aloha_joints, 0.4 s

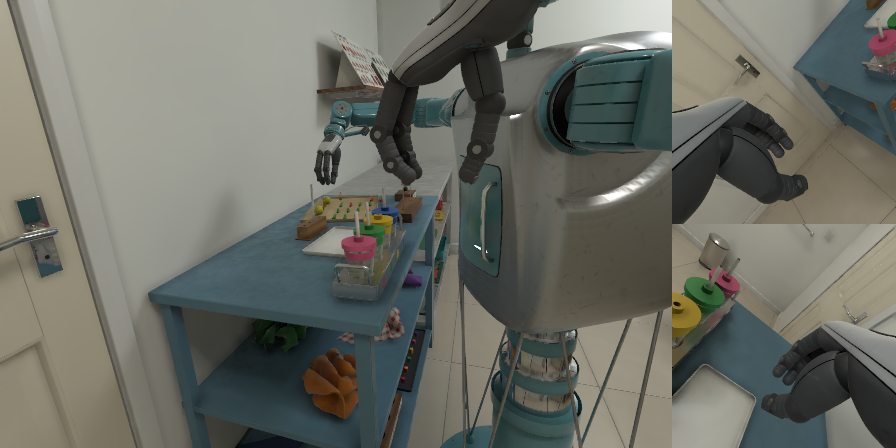R joints 48 90 -37 100 128 -67 -60, 427 -400 206, 6 12 -99, 46 88 13, 24, tips 15 27 125, 21 66 126, 4 66 125. L joints 101 106 -52 138 117 -80 8, 299 337 331, 0 0 -100, -87 50 0, 34, tips 15 -22 124, 21 -71 125, 5 -72 126. Torso joints 273. Base. Camera 382 656 378, 3 -96 -28, -100 -1 -7
[1.771, 1.851, -0.902, 2.401, 2.035, -1.397, 0.145, 0.36, 0.015, -0.022, 0.124, 0.021, -0.071, 0.125, 0.005, -0.072, 0.126, 0.837, 1.575, -0.640, 1.745, 2.239, -1.168, -1.046, 0.25, 0.015, 0.027, 0.125, 0.021, 0.066, 0.126, 0.004, 0.066, 0.125, 0.273, 0.000, 0.000, 0.000]

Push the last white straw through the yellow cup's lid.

[1.773, 1.848, -0.896, 2.398, 2.037, -1.402, 0.147, 0.35, 0.015, -0.023, 0.124, 0.021, -0.071, 0.126, 0.005, -0.072, 0.126, 0.986, 1.443, -0.693, 1.353, 2.145, -1.316, -1.122, 0.26, 0.016, 0.027, 0.125, 0.021, 0.067, 0.125, 0.004, 0.067, 0.125, 0.272, 0.000, 0.000, 0.000]
